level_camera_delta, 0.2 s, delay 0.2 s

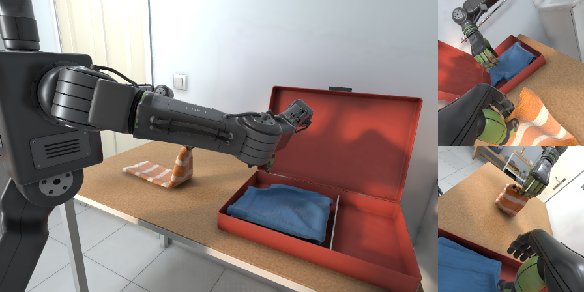R 148 339 793, 0 100 0, -78 0 63, 48, tips 15 16 124, 21 78 125, 4 79 125, -13 79 122, -27 81 110. L -115 329 937, 6 100 -3, -87 7 49, 4, tips 16 -42 122, 21 -61 126, 3 -61 125, -13 -55 122, -28 -57 110. Base. Camera 501, 1 33 95, 100 -4 0

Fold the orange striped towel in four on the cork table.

R459499523500497500501t500500500i500500500m500500500r500500500l500500500 L453494530497501496496t502480491i499517494m501508497r500500500l500500500 B500500500
